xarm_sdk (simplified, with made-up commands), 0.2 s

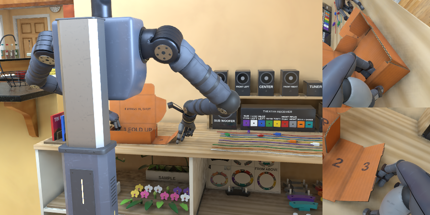R 552 -166 20, -4 33 -94, 100 -1 -4, 52, tips 15 13 124, 24 80 125, 6 80 125, -10 41 66, -21 39 59. L 555 201 42, 21 3 -98, -3 100 3, 3, tips 16 -42 121, 23 -61 125, 6 -61 124, -10 -43 56, -22 -42 51. Base. Camera -1089 -504 479, 95 25 -17, 25 -97 -3
right.set_servo_cartesian([552.1, -165.8, 20.2, -177.3, -19.3, 88.7])
right.set_gripper_position(459)
right.move_thumb(15.2, 13.2, 124.1)
right.move_index(23.6, 80.0, 125.2)
right.move_middle(6.0, 80.1, 125.0)
right.move_ring(-10.1, 40.5, 65.6)
right.move_little(-21.5, 39.4, 59.3)
left.set_servo_cartesian([555.3, 200.8, 42.5, 178.5, 12.3, -178.7])
left.set_gripper_position(30)
left.move_thumb(16.4, -42.5, 121.0)
left.move_index(23.0, -61.2, 124.6)
left.move_middle(6.2, -60.6, 124.1)
left.move_ring(-10.1, -43.0, 55.7)
left.move_little(-22.4, -42.2, 50.7)
base.move(0.0, 0.0, 0.0)

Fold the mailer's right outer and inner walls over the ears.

right.set_servo_cartesian([554.6, -135.2, 24.8, -183.4, -25.0, 93.9])
right.set_gripper_position(456)
right.move_thumb(15.4, 13.8, 124.3)
right.move_index(23.6, 79.8, 125.2)
right.move_middle(5.9, 80.1, 125.0)
right.move_ring(-10.2, 40.6, 65.4)
right.move_little(-21.2, 39.4, 58.6)
left.set_servo_cartesian([554.4, 203.7, 34.5, 177.9, 11.9, -178.8])
left.set_gripper_position(0)
left.move_thumb(18.1, -64.0, 109.7)
left.move_index(21.2, -48.8, 119.8)
left.move_middle(5.7, -50.5, 120.1)
left.move_ring(-10.1, -43.2, 56.4)
left.move_little(-22.1, -42.2, 50.7)
